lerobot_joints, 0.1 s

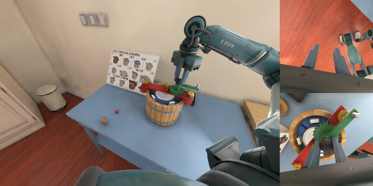R joints 101 71 -80 107 -80 109 -56, 403 -359 258, 0 0 -100, -100 -7 0, 28. L joints 123 69 -102 111 108 -104 16, 387 331 273, 0 0 -100, -44 -90 0, 34. Torso joints 304. Base. Head -23 39. Camera 108 -33 503, 72 -30 -63, -39 -92 0
{"right_j1.pos": 101.1, "right_j2.pos": 71.1, "right_j3.pos": -79.5, "right_j4.pos": 106.6, "right_j5.pos": -80.1, "right_j6.pos": 108.7, "right_j7.pos": -56.5, "right_grip.pos": 26, "left_j1.pos": 122.6, "left_j2.pos": 69.2, "left_j3.pos": -101.6, "left_j4.pos": 110.7, "left_j5.pos": 107.6, "left_j6.pos": -103.7, "left_j7.pos": 16.4, "left_grip.pos": 31, "t1.pos": 303.7, "forward.pos": 0.0, "left.pos": 0.0, "turn_left.pos": 0.0, "pan.pos": -23.0, "tilt.pos": 38.9}

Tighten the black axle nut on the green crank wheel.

{"right_j1.pos": 103.4, "right_j2.pos": 71.4, "right_j3.pos": -82.4, "right_j4.pos": 106.7, "right_j5.pos": -79.7, "right_j6.pos": 107.9, "right_j7.pos": -28.1, "right_grip.pos": 17, "left_j1.pos": 122.6, "left_j2.pos": 69.2, "left_j3.pos": -101.6, "left_j4.pos": 110.7, "left_j5.pos": 107.5, "left_j6.pos": -103.7, "left_j7.pos": 16.5, "left_grip.pos": 31, "t1.pos": 304.0, "forward.pos": 0.0, "left.pos": 0.3, "turn_left.pos": 0.0, "pan.pos": -22.9, "tilt.pos": 38.9}
